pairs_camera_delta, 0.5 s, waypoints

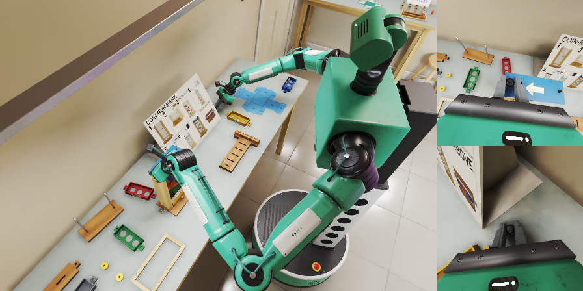R -12 -215 1633, -53 73 43, -48 -68 55, 19. L -233 88 1019, -58 18 80, 52 -67 53, 19. Base. Camera 1936, -1 -63 -78

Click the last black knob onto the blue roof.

R: position x=+7 y=-8 z=-48 rotation rx=-0.1 ry=+0.3 rz=+1.1 grip=-18 | L: position x=+0 y=+0 z=+0 rotation rx=+0.0 ry=+0.0 rz=-0.1 grip=+14 | base forward=+0 left=+0 turn_left=+0.0
